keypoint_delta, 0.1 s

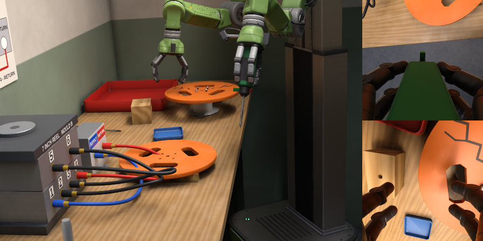R -80 468 2033, -15 98 -10, 97 16 17, 75, tips 18 -46 147, 18 45 146, -18 45 146, -18 -45 146. L 152 367 1497, -20 91 -38, 27 42 87, 35, tips 19 25 146, 18 -26 146, -18 -25 146, -18 24 146. Base. Camera 617, -2 30 95, 100 7 0

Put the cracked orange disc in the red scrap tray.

R509508483502502493504500525t500500499i500500500m500500500r500500500 L500499500496494488504507513t499464482i500549471m500548471r500453472 B500500500
